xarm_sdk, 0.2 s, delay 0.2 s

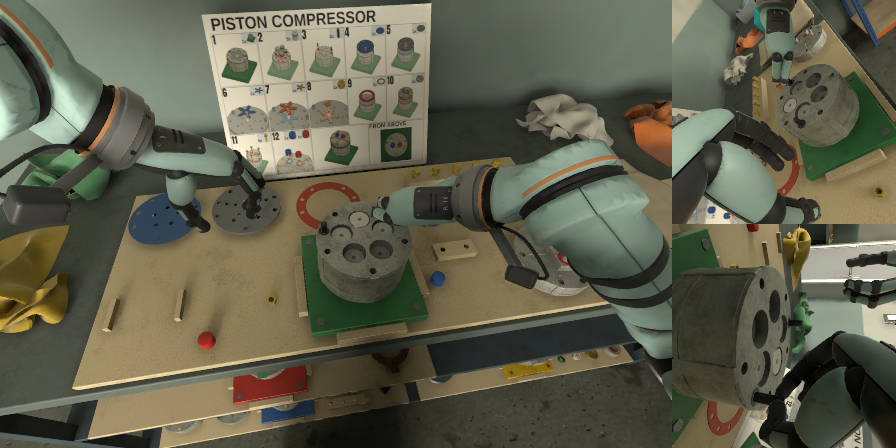R 482 -88 143, 65 5 -76, -1 100 6, 0, tips 14 28 90, 16 45 92, 6 37 57. L 430 115 198, -1 0 -100, -44 90 0, 38, tips 13 -13 105, 18 -64 106, 3 -64 105. Base. Head -1 37. Camera 206 -1 460, 63 -1 -78, -2 -100 0
right.set_servo_cartesian([482.5, -88.3, 142.7, 175.4, 40.5, 177.5])
right.set_gripper_position(0)
right.move_thumb(14.4, 28.3, 90.2)
right.move_index(15.7, 44.5, 91.8)
right.move_middle(5.8, 37.1, 56.8)
left.set_servo_cartesian([430.4, 114.7, 198.2, 179.7, -0.4, -153.7])
left.set_gripper_position(405)
left.move_thumb(12.9, -13.5, 104.7)
left.move_index(17.6, -64.5, 105.6)
left.move_middle(3.3, -64.5, 105.5)
base.move(0.0, 0.0, 0.0)
head.move(-1.0, 37.0)

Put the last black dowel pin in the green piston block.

right.set_servo_cartesian([482.4, -88.2, 141.0, 175.4, 40.5, 177.5])
right.move_thumb(14.7, 30.6, 89.2)
right.move_index(15.8, 42.3, 90.5)
right.move_middle(5.8, 37.2, 56.9)
left.set_gripper_position(407)
left.move_thumb(13.1, -12.6, 104.7)
left.move_index(17.6, -65.2, 105.6)
base.move(0.0, -0.1, 0.0)
